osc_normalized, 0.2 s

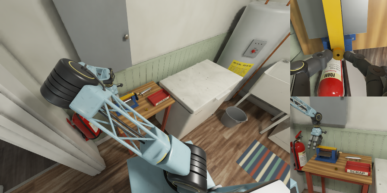R 701 276 160, -1 1 -100, -99 -15 0, 22, tips 0 -25 176, 30 108 169, 0 20 178, -30 107 170. Camera 16 183 916, 64 -18 -75, -27 -96 0

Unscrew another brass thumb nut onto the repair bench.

[0.000, 0.000, 0.006, -0.004, -0.014, 0.486, 0.91, 0.000, 0.000, 0.000, 0.000, -0.032, 0.020, 0.000, 0.000, 0.000, 0.000, -0.032, 0.020]
